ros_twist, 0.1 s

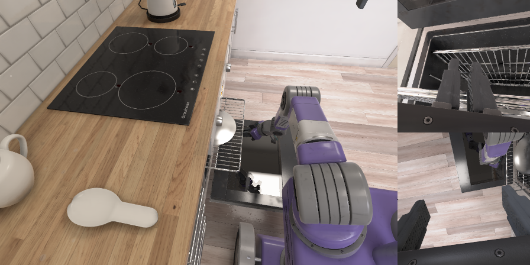R 426 58 1211, 0 0 -100, 0 100 0, 94. L 548 294 524, 32 58 -75, -88 47 0, 15. Camera -166 368 1426, 60 15 -79, 18 -98 -4

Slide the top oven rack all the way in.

right_twist: {linear: {x: 0.000, y: 0.000, z: 0.000}, angular: {x: 0.00, y: 0.00, z: 0.00}}
right_gripper: {position: 0.094}
left_twist: {linear: {x: -0.004, y: 0.176, z: -0.002}, angular: {x: 0.00, y: 0.00, z: 0.00}}
left_gripper: {position: 0.015}
